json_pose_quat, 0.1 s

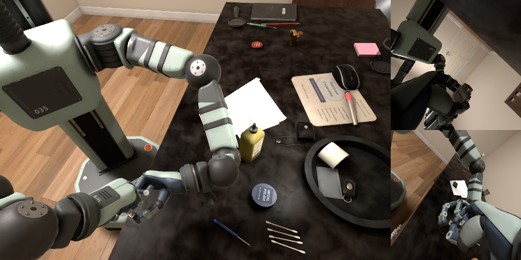R 521 93 160, 0 0 -100, -43 90 0, 0, tips 15 31 90, 15 48 92, 5 36 62, -9 34 55. L 525 100 140, 39 -92 1, 92 39 0, 31, tips 13 -18 104, 19 -61 105, 5 -61 106, -9 -36 47. Camera 739 178 603, -56 22 -80, 47 88 -9
{"right": {"position": [0.521, 0.093, 0.160], "rotation": [0.001, -0.219, 0.976, 0.001], "gripper": 0.000, "thumb": [0.015, 0.031, 0.090], "index": [0.015, 0.048, 0.092], "middle": [0.005, 0.036, 0.062], "ring": [-0.009, 0.034, 0.055]}, "left": {"position": [0.525, 0.100, 0.140], "rotation": [0.592, 0.388, 0.587, -0.394], "gripper": 0.031, "thumb": [0.013, -0.018, 0.104], "index": [0.019, -0.061, 0.105], "middle": [0.005, -0.061, 0.106], "ring": [-0.009, -0.036, 0.047]}}

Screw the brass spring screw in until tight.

{"right": {"rotation": [0.002, -0.294, 0.956, -0.003], "thumb": [0.015, 0.028, 0.090], "index": [0.016, 0.043, 0.092]}, "left": {"gripper": 0.016, "thumb": [0.015, -0.043, 0.096], "index": [0.018, -0.049, 0.102], "middle": [0.005, -0.047, 0.101]}}
